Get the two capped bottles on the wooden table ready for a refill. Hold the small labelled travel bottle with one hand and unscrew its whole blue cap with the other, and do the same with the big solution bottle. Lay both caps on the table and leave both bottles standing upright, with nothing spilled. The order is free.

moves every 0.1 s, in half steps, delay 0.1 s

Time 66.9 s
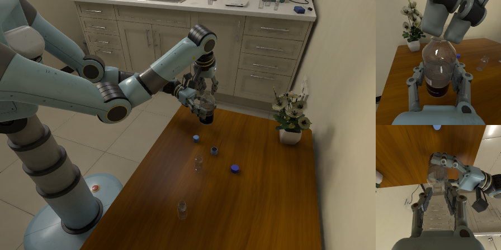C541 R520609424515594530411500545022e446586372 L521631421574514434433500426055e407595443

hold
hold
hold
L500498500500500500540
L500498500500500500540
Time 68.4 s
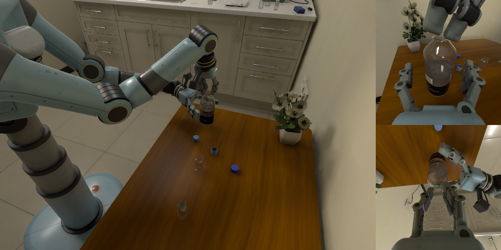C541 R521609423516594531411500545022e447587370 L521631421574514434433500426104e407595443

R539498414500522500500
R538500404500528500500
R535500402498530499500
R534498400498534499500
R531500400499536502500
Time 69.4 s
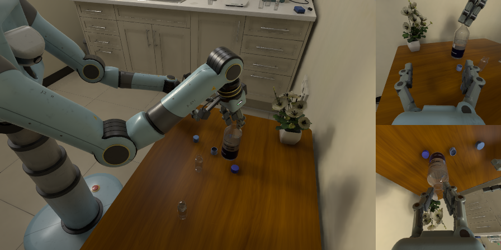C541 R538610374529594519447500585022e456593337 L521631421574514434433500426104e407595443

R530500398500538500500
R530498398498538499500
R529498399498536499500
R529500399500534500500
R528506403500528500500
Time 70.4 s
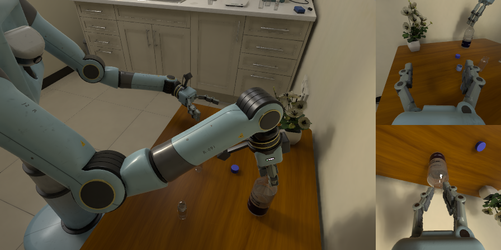C541 R552616328534594501499500600022e459587309 L521631421574514434433500426104e407595443

R499512502
hold
hold
hold
hold
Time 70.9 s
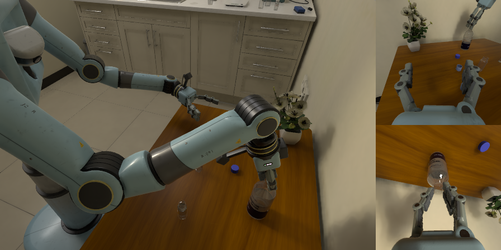C541 R552619328534594500500500600022e459588309 L521631421574514434433500426104e407595443

hold
L502500501
hold
hold
hold
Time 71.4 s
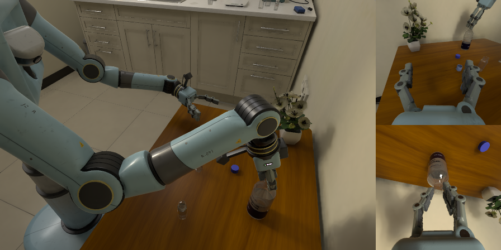C541 R552619328534594500500500600022e459588309 L521631421574514434433500426104e407594443

R499504502500500500538 L496500502
R499500502 L491500508
R499498502 L482500515
R496492502 L475498520
R492482502 L470500524
R484466500 L469498526
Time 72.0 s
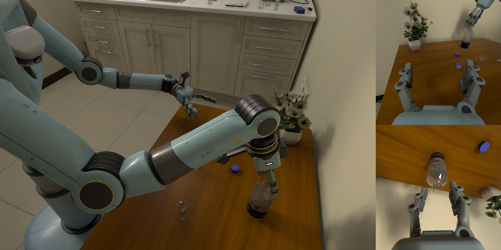C541 R552618328534594500500500600058e458588309 L518631424574514434433500426104e403598443

R463446500 L471498523
R439434498 L476500518
R419446498 L483498513
R411468498 L487498511
R429484499 L491500508
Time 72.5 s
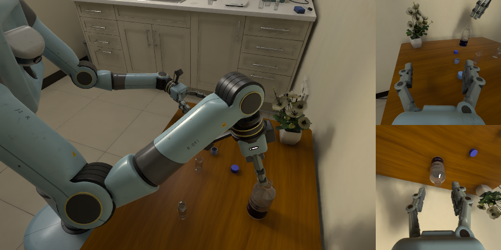C541 R538605328535594500500500600060e452590298 L511631430574514434433500426104e396602445

R454490499501498503500 L494500506
R478496499
hold
hold
hold
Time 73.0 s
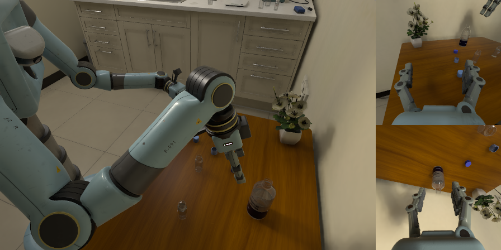C541 R529603328535594500500500600060e450590293 L510631431574514434433500426104e396603445

hold
hold
hold
hold
hold
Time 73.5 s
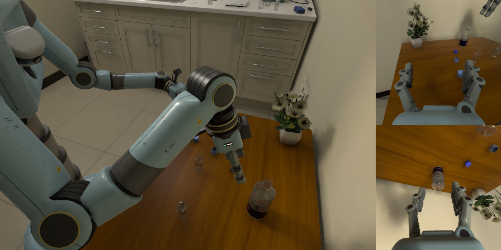C541 R529603328534594500500500600060e450589293 L511631431574514434433500426104e396603445

hold
hold
hold
hold
hold
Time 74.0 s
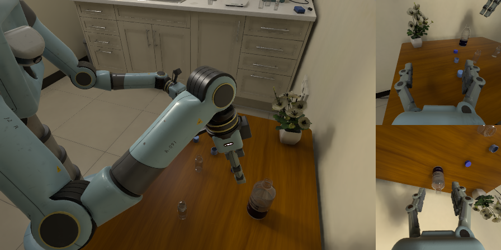C541 R529603328534594500500500600060e450589293 L511631431574514434433500426104e396603445

done
